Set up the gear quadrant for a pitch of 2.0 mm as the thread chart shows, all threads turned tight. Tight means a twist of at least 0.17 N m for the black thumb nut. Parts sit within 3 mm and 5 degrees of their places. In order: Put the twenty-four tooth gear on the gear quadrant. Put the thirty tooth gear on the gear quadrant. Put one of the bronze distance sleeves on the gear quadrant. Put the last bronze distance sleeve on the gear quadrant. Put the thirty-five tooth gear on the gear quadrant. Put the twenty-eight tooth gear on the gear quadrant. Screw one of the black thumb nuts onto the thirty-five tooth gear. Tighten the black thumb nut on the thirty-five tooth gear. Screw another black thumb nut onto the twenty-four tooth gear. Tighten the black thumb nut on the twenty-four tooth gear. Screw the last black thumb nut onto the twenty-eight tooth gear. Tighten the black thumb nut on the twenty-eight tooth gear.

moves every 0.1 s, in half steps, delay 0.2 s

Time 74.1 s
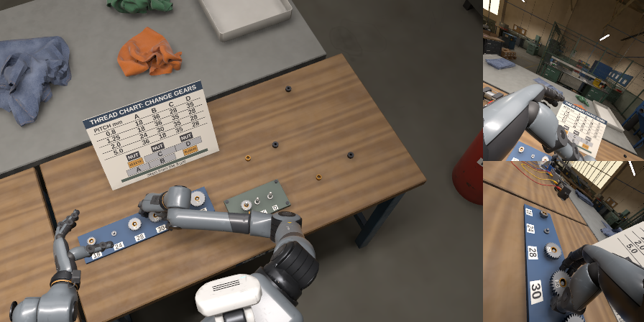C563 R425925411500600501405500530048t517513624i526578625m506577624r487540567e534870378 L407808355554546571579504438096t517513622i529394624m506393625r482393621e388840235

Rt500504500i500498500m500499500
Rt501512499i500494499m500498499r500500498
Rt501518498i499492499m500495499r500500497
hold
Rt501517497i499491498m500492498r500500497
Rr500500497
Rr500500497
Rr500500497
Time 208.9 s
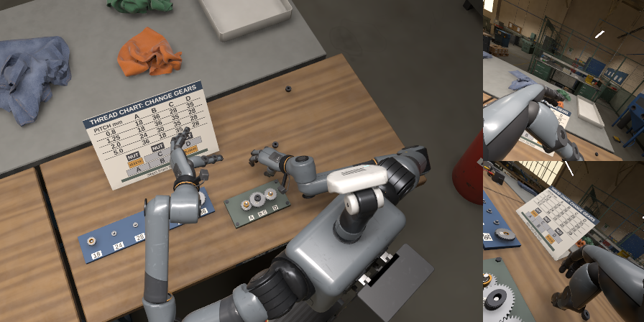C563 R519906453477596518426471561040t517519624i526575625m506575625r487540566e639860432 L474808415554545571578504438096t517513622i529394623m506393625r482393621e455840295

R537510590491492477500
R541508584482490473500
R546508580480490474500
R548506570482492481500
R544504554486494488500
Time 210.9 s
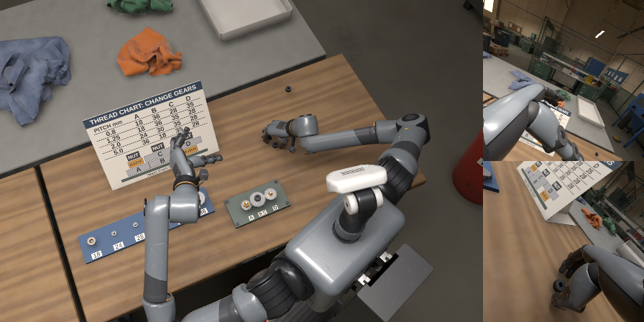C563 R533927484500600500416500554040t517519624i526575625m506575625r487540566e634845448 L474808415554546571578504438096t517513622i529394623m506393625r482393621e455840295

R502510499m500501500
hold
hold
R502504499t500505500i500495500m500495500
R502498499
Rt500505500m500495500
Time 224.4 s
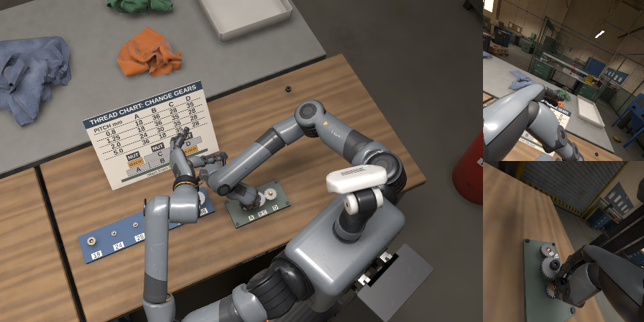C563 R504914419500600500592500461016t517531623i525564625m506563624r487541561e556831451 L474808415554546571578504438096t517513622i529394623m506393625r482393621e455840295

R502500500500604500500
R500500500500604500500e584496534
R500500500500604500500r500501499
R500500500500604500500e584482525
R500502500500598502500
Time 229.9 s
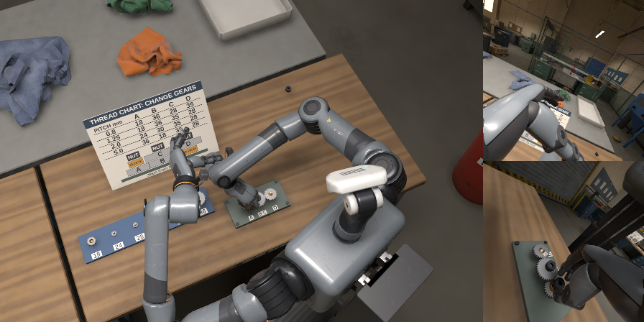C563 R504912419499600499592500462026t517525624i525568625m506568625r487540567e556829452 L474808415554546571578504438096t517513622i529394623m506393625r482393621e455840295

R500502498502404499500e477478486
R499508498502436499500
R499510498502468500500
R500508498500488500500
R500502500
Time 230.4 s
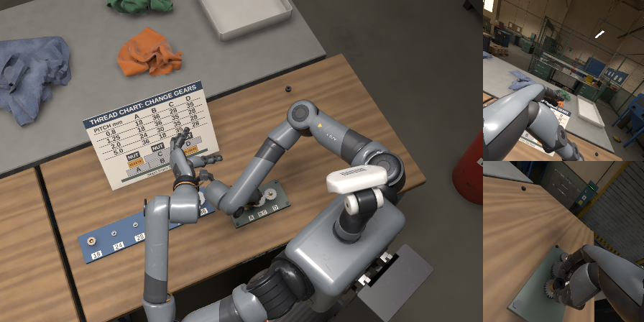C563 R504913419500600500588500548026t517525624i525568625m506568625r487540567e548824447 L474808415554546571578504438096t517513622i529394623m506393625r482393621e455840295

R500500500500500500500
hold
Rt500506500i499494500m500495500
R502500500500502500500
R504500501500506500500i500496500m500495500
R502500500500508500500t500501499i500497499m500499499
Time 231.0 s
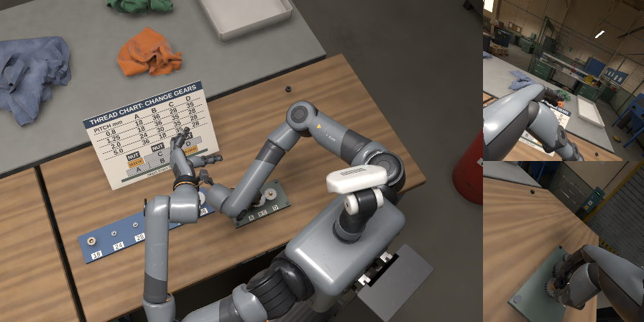C563 R504914419500600500586500551024t517526624i525567625m506567625r487540567e548824447 L474808415554546571578504438096t517513622i529394623m506393625r482393621e455840295

R500500500500512500500t501507498i500495499m500498499r500500499
R500500500500520500500t501512497i499493498m500496498r500500497
R500500500500534500500t501514496i499492498m500495498
R500500500500552500500m500495498r500500497
R500500500500572500500t502513496m500494498r500500497
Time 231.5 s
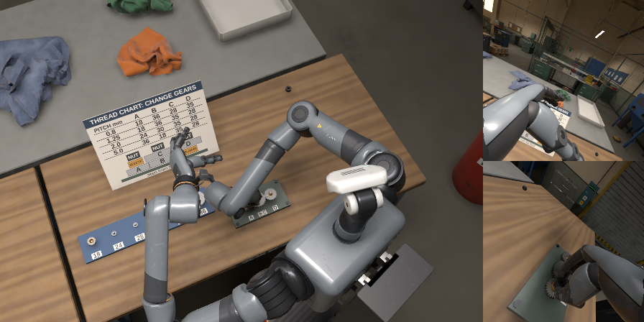C563 R505914419500600500592500538016t516530623i525563625m506563624r487540565e549826447 L474808415554546571578504438096t517513622i529394623m506393625r482393621e455840295

R500500500500590500500i499492498r500500497e523514514
R500500500500600500500t503512497r500500497
R500500500500604500500
R500500500500606500500i499491497r500501497e557508535
R500500500500606500500
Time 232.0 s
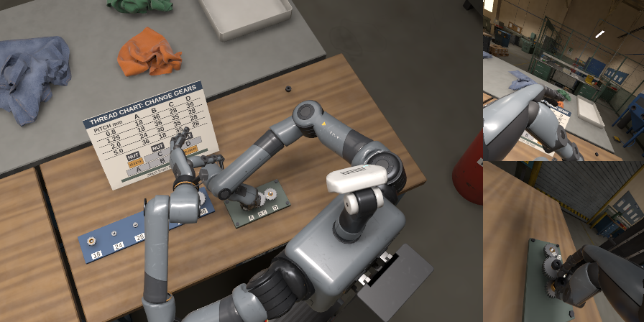C563 R504914419500600500593500463016t516531623i525564625m506563624r487540560e557830452 L474808415554546571578504438096t517513622i529394623m506393625r482393621e455840295

R500502500500604500500
R500502500500604500500m500495498r500501499e583498537
R500500500500604500500
R500502500502606500500
R500502500501602502500t501513496r500501499e583480523
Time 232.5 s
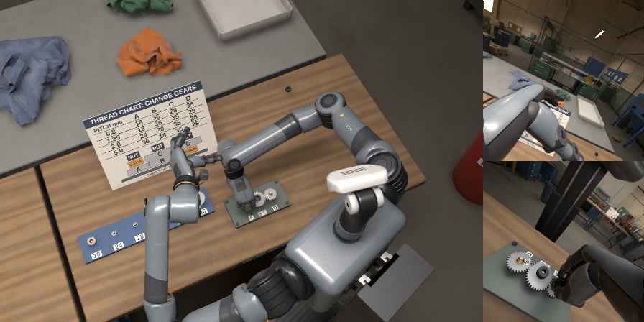C563 R505914420501600500520500402016t517531623i525563625m506562624r487542558e577830462 L474808415554546571578504438096t517513622i529394624m506393625r482393621e455840295

R500502500500592502500
R500502502500584502500
R500502502500578500500
R498502500500574500500
R499502498500572502500
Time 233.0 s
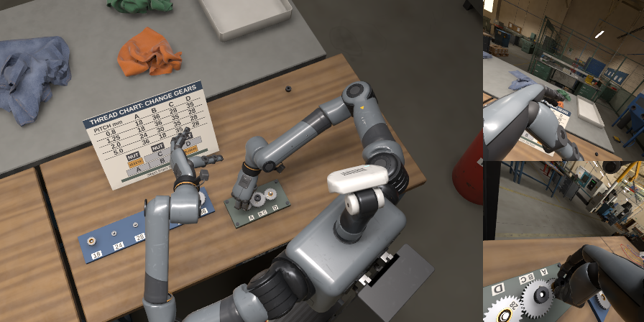C563 R505914420501600501438501422015t516531623i525563625m506562624r486543557e595826466 L474808415554545571578504438096t517513622i529394623m506393625r482393621e455840295

R499502498500580502500
R499502498502590500500
R498502500502600500500
R498500500502606500500
R498500500504608499500
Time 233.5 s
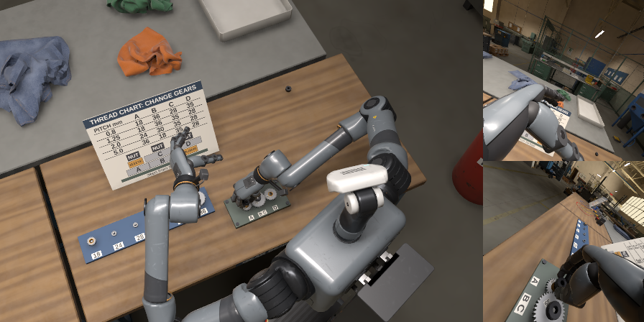C563 R505914419501600499403500477016t515530623i525562625m506562624r486543557e609843459 L474808416554546571578504438096t517513622i529394624m506393625r482393621e455840295

R498502500504608499500t504514496i499493498m500496499e472594421
R498500501502608499500
R498500501502606499500
R498500500502606499500e428564408
R498500500502606499500
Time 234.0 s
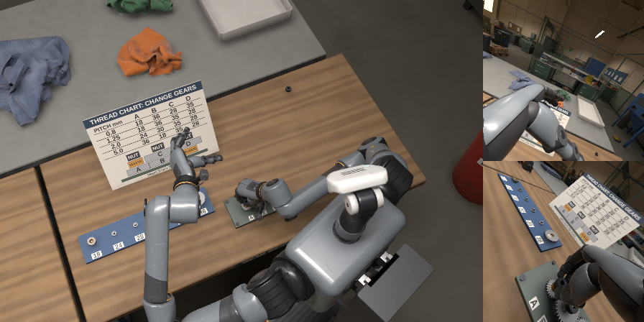C563 R505914420500600499434501576016t516530623i525562625m506562624r486543557e604873433 L474808415554546571578504438096t517513622i529394624m506393625r482393621e455840295

R500500500503576497500
R500500498503534497500
hold
hold
R500498500499496498500t503509498i500495499m500497499
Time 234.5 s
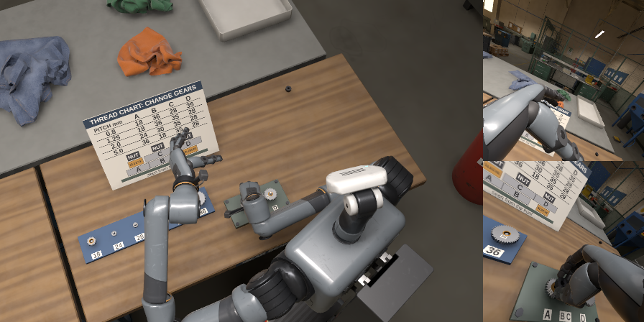C563 R505914419499600500493500600016t516530623i525562625m506562624r486543557e593880419 L474808415554546571578504438096t517513622i529394623m506393625r482393621e455840295

R500498498499494498500t500502500i500499500m500499500
R500498498500490500500t500499500i500501500m500501500
R500498498500484500500t499499500m500502500
R500492500500474500500t500498500i500501500m500502500e515490531
R500488500500462500500t500498500i500502500m500503500e524482543
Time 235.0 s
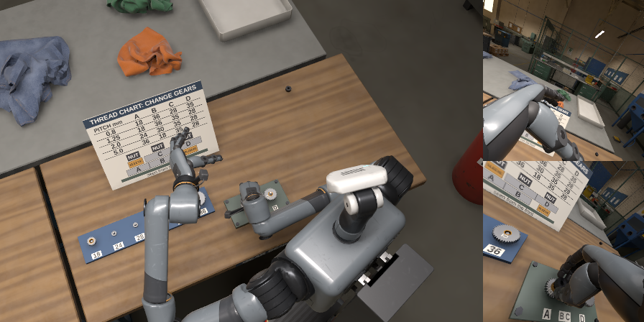C563 R505914419500600500487500599019t516529624i525564625m506563625r486543557e595880421 L474808415554546571578504438096t517513622i529394623m506393625r482393621e455840295

R500490500500438500500t500497500i500503500m500503500e541470558
R502498500498418500500t500498500r500499504e558456572
R504500501498402500500r500498506
R504500501498394500500t501500500r500498507
R502500500498392501500i500500499r500499505e547412584
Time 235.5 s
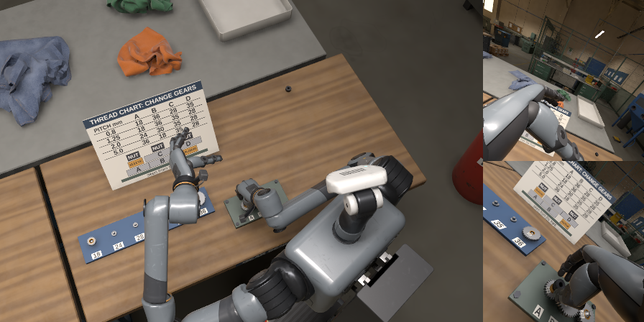C563 R505912419500600500437500578025t516526624i525568625m506567625r487542559e606870437 L474808415554545571578504438096t517513622i529394623m506393625r482393621e455840295

R500500500498390501500r500500504
R500500502498390501500
R500500502496392499500r500500502
R501498504496406499500
R499496506498420501500
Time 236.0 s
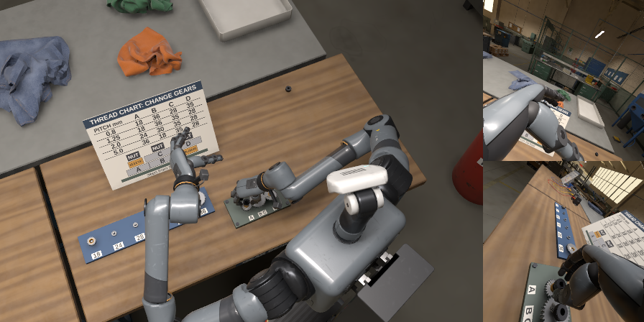C563 R505913419500600501400500497025t517526624i525567624m506568625r487541566e612850454 L474808415554546571578504438096t517513622i529394624m506393625r482393621e455840295

R499498506498426501500
R499500506498426500500
R497498503498426500500
R498498501499420498500
R498498500499408498500
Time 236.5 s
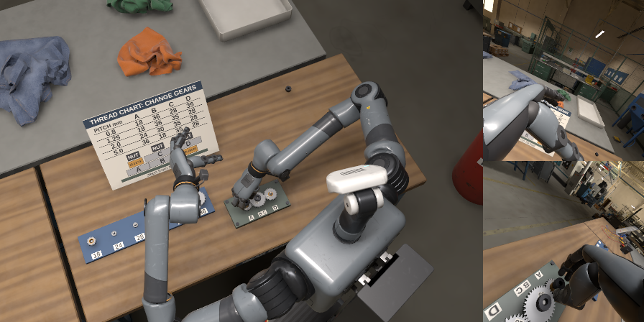C563 R505913420500600501436501423025t517526624i525568624m506568625r487540567e593824466 L474808415554546571578504438096t517513622i529394624m506393625r482393621e454840295

R499498498498394500500
R497498497498390500500e408520473
R497498497499390498500
R497498497500390498500e404504462
R499498498500390498500
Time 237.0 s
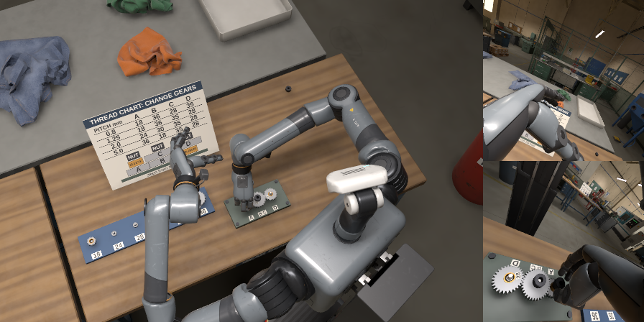C563 R505913420499600500512500401025t517526624i525568624m506568625r487540567e577828462 L474808416554546571578504438096t517513622i529394624m506393625r482393621e454840295

R498498500500390498500
R499498498500390498500e434490461
R500498498502390499500
R500498498502388500500e452484469
R500500498502390500500
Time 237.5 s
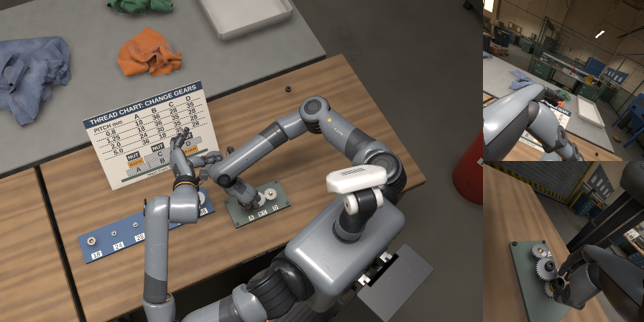C563 R504912419499600499594500467025t517526624i525568624m506568625r487540567e553828451 L474808415554546571578504438096t517513622i529394623m506393625r482393621e455840295

R499502498502400500500
R499508498500430498500e481486487
R499512498500462498500
R498508500502484500500
hold
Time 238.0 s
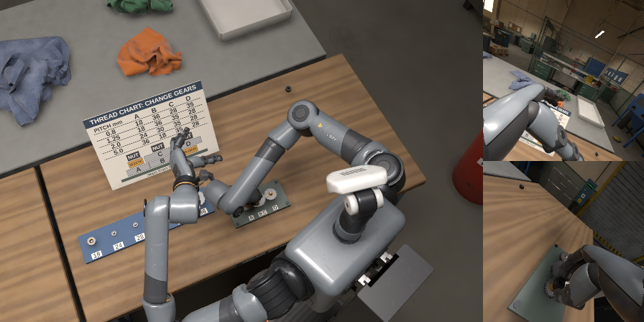C563 R504913419500600500588500547025t517526624i525568624m506568625r487540567e548824447 L474808415554545571578504438096t517513622i529394623m506393625r482393621e455840295

hold
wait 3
R502500500
hold
hold
R502500500500502500500t500501500m500498499
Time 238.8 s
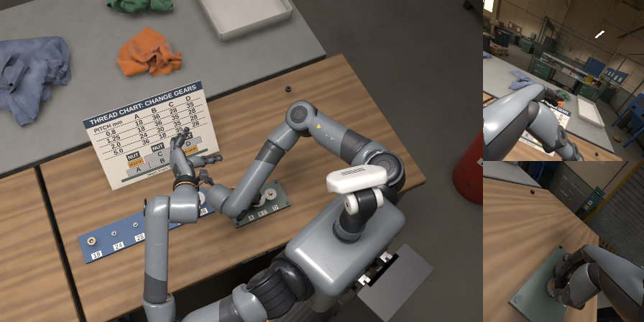C563 R504914419500600500586500551025t517526624i525568624m506568625r487540567e548824447 L474808415554546571578504438096t517513622i529394624m506393625r482393621e455840295

R504500501500504500500t500505500i500496500m500494499
R502500500500506500500
R500500500500510500500t500505500i500496500m500496500
R500500500500518500500t500499500i500496500m500501500
R500500500500526500500t500503499i500499500m500499500
R500500500500544500500t501508498i500498499m500496499r500500498
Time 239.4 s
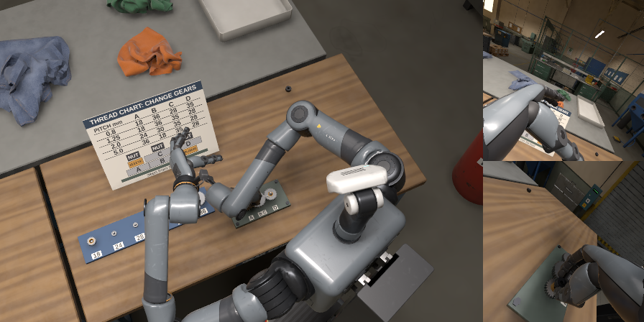C563 R505914419500600500589500545018t517529624i525564625m506563625r487540567e548825447 L474808415554546571578504438096t517513622i529394623m506393625r482393621e455840295

R500500500500564500500t501511497i500497499m500495498r500500497
R500500500500584500500e521514514
R500500500500598500500i500495499m500495498r500500497
R502500500500604500500t502511497m500494498r500500497
R502500500500604500500t502512497i499494498e552512532
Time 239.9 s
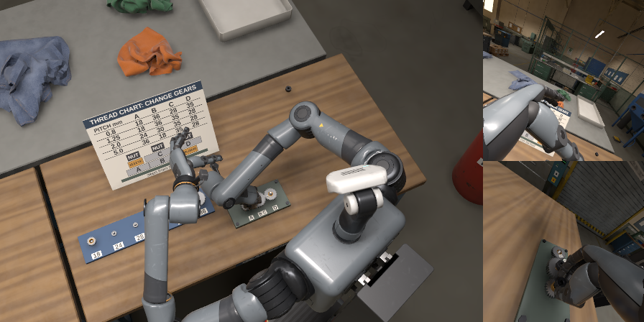C563 R504914419500600501600500499017t516531623i525564625m506563624r487540564e551828449 L474808415554546571578504438096t517513622i529394624m506393625r482393621e455840295

R502500500500604500500m500494498r500500497
R502500500500604502500e573504539
R502500500500606502500r500500497
R502502500500606500500r500501497e584494536
R502502500500604500500
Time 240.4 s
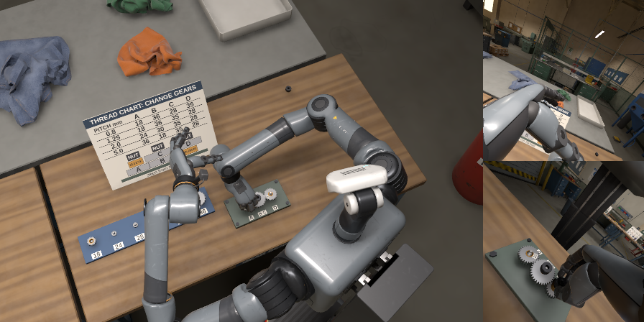C563 R505914419500600501546501411016t517531623i525564624m506562624r487541560e570831459 L474808415554545571578504438096t517513622i529394623m506393625r482393621e455840295

R502500500500602502500e586482526
R502502500500596502500r500501499
R502502500502586500500
R500502500502580500500
R500502500500574502500
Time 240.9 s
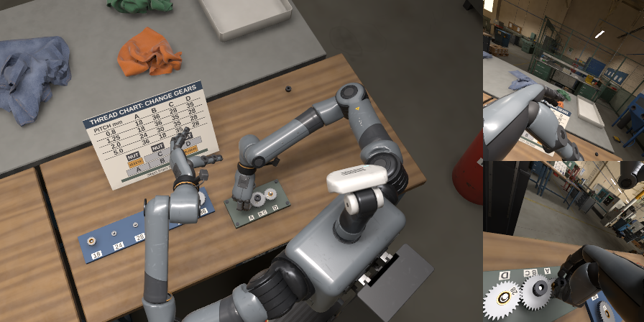C563 R505914420501600500455501411016t517531623i525564624m506562624r487542557e590826465 L474808415554545571578504438096t517513622i529394623m506393625r482393621e455840295

R500502498500570502500
R501502496500572500500
R499502496502584500500
R499502496504594501500
R499500498504602501500
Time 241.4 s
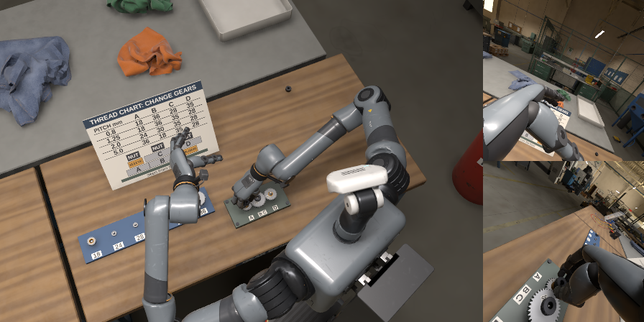C563 R505914420501600499408501461016t517531623i525564624m506562624r486542556e607839461 L474808416554546571578504438096t517513622i529394624m506393625r482393621e455840295

R499500498504606501500
R498500500504606501500e489600421
R498500500504606501500
R498500500504606501500e445580416
R498500500502606499500
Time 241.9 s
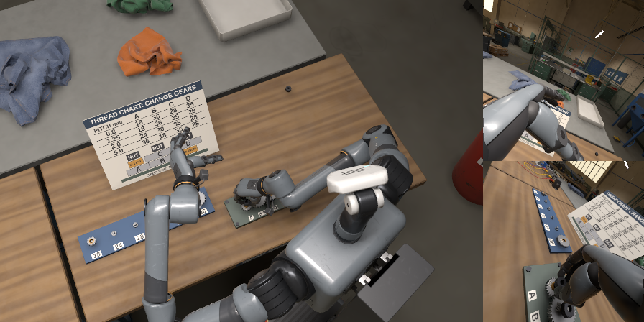C563 R505914420500600499415501553016t517531623i525564624m506562624r486542556e609867441 L474808415554546571578504438096t517513622i529394623m506393625r482393621e455840295

R498500500502606499500
R498498500503594497500e428542416
R498498500503556497500
hold
hold
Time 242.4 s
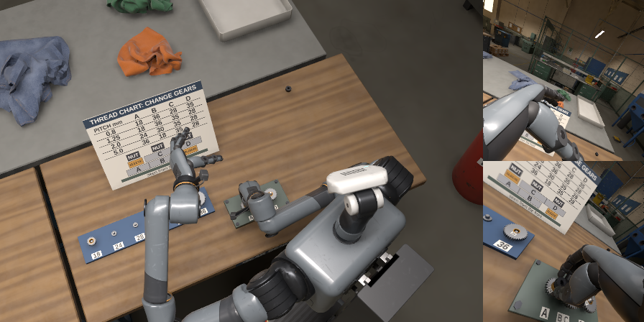C563 R505915419500600499489501599016t517531624i525563624m506562624r486542556e594880421 L474808415554546571578504438096t517513622i529394623m506393625r482393621e455840295

hold
R500498500502498500500t501508498i500496499m500496498
R500498500502494500500t500502500i500499500m500499500
R500498500500490500500t500499500i500501500m500501500
R502496499500484500500t500499500i500502500m500502500
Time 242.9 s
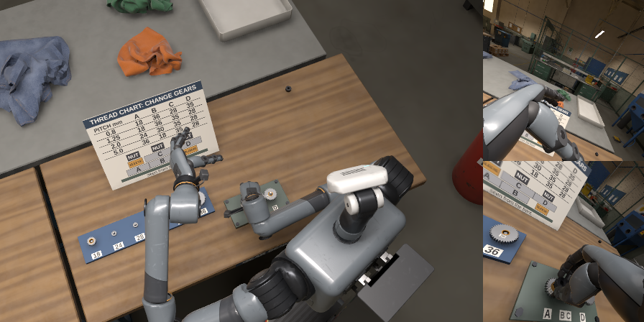C563 R505915419500600500492500600016t517530624i525563624m506562624r486542556e593880420 L474808415554546571578504438096t517513622i529394623m506393625r482393621e455840295

R502490499500474500500t500498500i500502500m500502500
R500486500500460500500t500498500i500502500m500502500
R500490500498438500500t500497500i500502500m500503500r500499502e541470560
R502498500498418500500i500501500r500499505e555454578
R501500502500402500500m500502500r500498507
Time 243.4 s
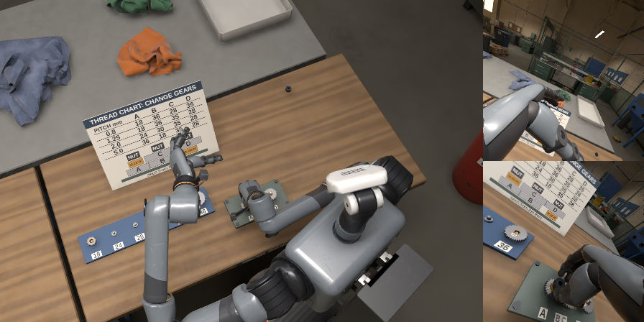C563 R505913419500600500471500596021t517528624i525566624m506565625r486542556e597878425 L474808415554545571578504438096t517513622i529394624m506393625r482393621e455840295

R502500500498394500500r500499506
R502500500498392500500r500499505e547410582
R502500500498390501500
R500500500496390501500r500500502
R500500500496394501500i500501500
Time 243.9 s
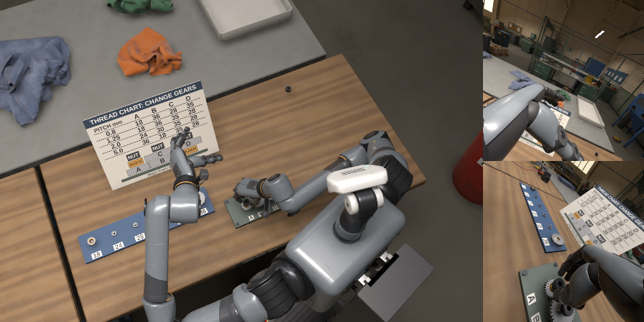C563 R505913419501600501404501528025t517526624i525567624m506568625r487540565e612855451 L474808415554546571578504438096t517513622i529394623m506393625r482393621e455840295

R499498504498406501500
R499498506498418501500
R499500506498424500500
R499498504499428498500
R500498502499428498500
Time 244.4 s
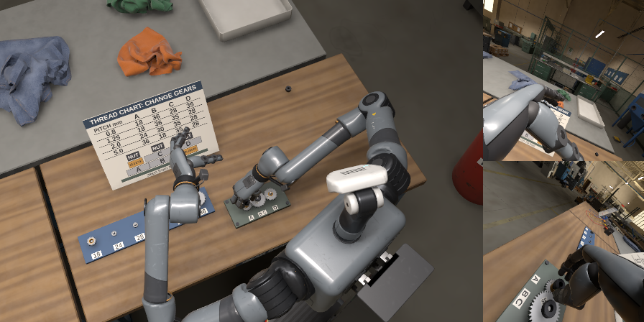C563 R505913420500600501418500443026t517526624i525568624m506568625r487540566e600829465 L474808416554546571578504438096t517513622i529394623m506393625r482393621e455840295

R498498500498424500500
R498498500498410500500
R499498498499398498500
R499498498499392498500
R497498497499388498500e403514467
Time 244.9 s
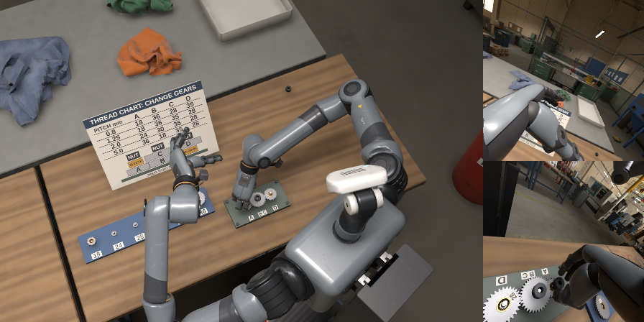C563 R505913420499600501479501402026t517526624i525568624m506568625r487540566e582827464 L474808415554546571578504438096t517513622i529394623m506393625r482393621e455840295

R497498497499390498500
R497498497500390498500e411500459
R500500498500390498500
R500500498502390499500e428494457
R500500498502390499500
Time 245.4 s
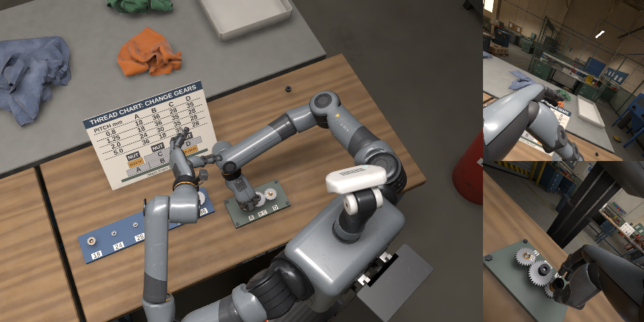C563 R504912420499600499573500431026t517526624i525568624m506568625r487540566e560828455 L474808415554546571578504438096t517513622i529394623m506393625r482393621e454840295

R499498498502390499500e454480470
R500498498500390498500
R500500498500396498500
R500508498500426500500
R499514498502458500500
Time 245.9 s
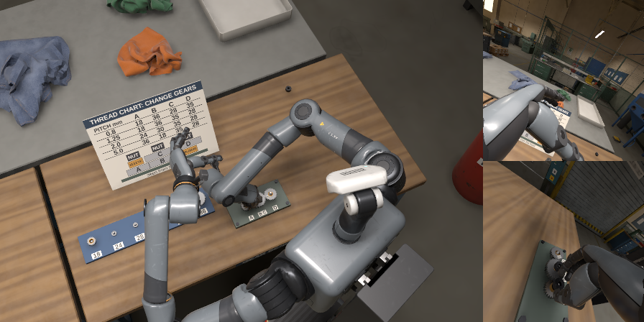C563 R504912419500600499597500525026t517526624i525568624m506568625r487540566e549824448 L474808415554545571578504438096t517513622i529394623m506393625r482393621e454840295

hold
R500504498500496500500
hold
R500500500
Rt500504500i500498500m500497500
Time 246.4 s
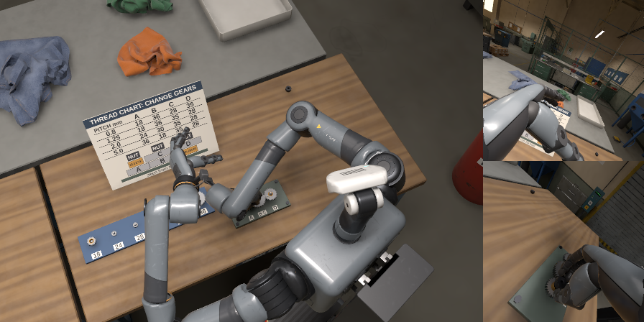C563 R504914419500600500586500551026t517526624i525568624m506568625r487540566e548824447 L474808415554546571578504438096t517513622i529394623m506393625r482393621e454840295

R502500500500502500500t500506500i500496500m500495500
R504500501500504500500m500495500
R502500500500508500500t500505500i500496500m500495500
R500500500500510500500t500500499i500496500m500500499
R500500500500518500500t501505499i500499500m500498499e500496500
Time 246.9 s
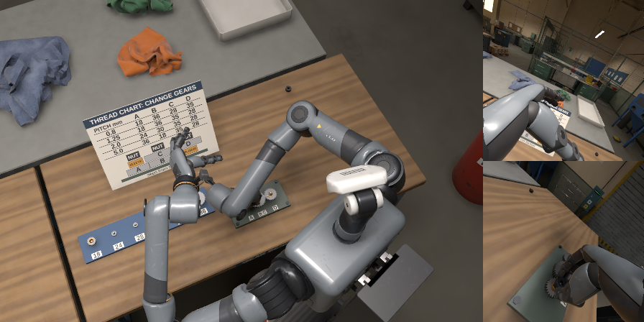C563 R505914419500600500588500548019t516529624i525565625m506564625r487540566e548825447 L474808415554546571578504438096t517513622i529394623m506393625r482393621e454840295

R500502500502528500500t501510497i500497499m500495498r500500498
R500500500502546500500t502514496i500496498m500494498r500500497
R500500500500566500500t502510497m500495498
R501500502500586500500r500500497
R501500502500598500500r500500497e532516520
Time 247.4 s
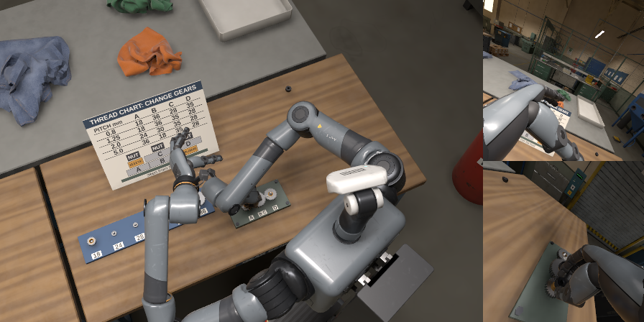C563 R504914419500600501598500521016t516531623i525565624m506563624r487540564e548826447 L474808415554545571578504438096t517513622i529394623m506393625r482393621e455840295

R502500500500604500500t501511497i500495499
R502500500500606500500t501512497i500494499m500495498r500500497e553510534
R502500500500606500500t502513497m500494498
R502500500500606502500r500501497e572502541
R502502500500606502500
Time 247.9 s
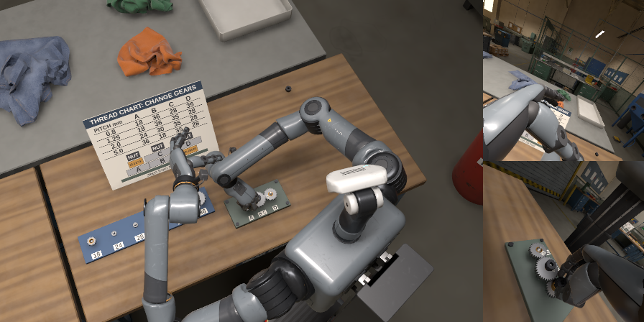C563 R504915419500600501568500427016t516531623i525564624m506563624r487540559e562830455 L474808415554546571578504438096t517513622i529394623m506393625r482393621e455840295

R502502499500606500500t502512497
R502502499500604500500t502513496r500501499e585488530
R500502498500602502500
R500502500500592502500r500501499
R500502500500582500500r500501499
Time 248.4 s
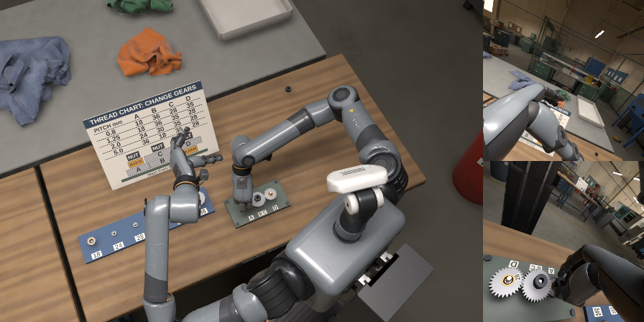C563 R505915420500600501477501403016t516531624i525564624m506562624r487542557e584828464 L474808415554546571578504438096t517513622i529394623m506393625r482393621e455840295

R500502500500576500500
R500502498500574502500
R499502496500570502500e570558485
R499502496500574500500
R499502496502584500500
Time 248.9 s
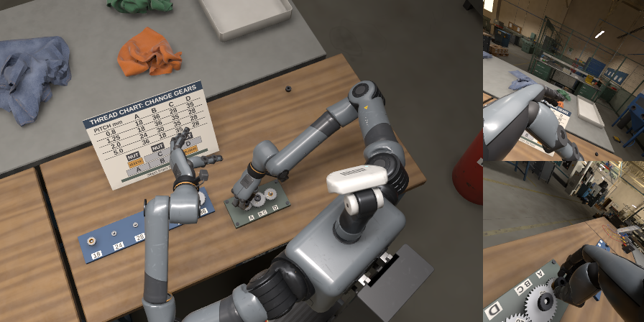C563 R505915420501600500419500442016t516530623i525563624m506562624r486543556e600830465 L474808415554545571578504438096t517513622i529394624m506393625r482393621e455840295

R499502498504594501500
R499500498502602500500
R499500498502606500500
R498500500504608501500
R498500500504608499500e464590415
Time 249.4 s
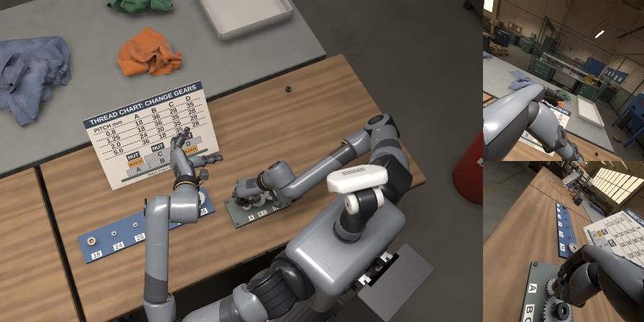C563 R505915420500600499403501525016t516531623i525563624m506562624r486543556e613858448 L474808415554546571578504438096t517513622i529394623m506393625r482393621e455840295

R498500500502608499500
R498500500502606499500
R498500500502606499500e423556406
R500498500503594497500
R500498500503554497500
